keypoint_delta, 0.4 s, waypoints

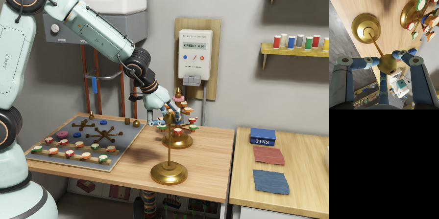R 12 448 1002, 38 88 29, 69 -47 54, 39, tips 0 -20 133, 28 13 149, -28 14 149. Base. Camera 676, 0 38 93, 100 0 0

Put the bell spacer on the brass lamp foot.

R499620500511493508490506492t500502500i489497497m511497497 B500500500
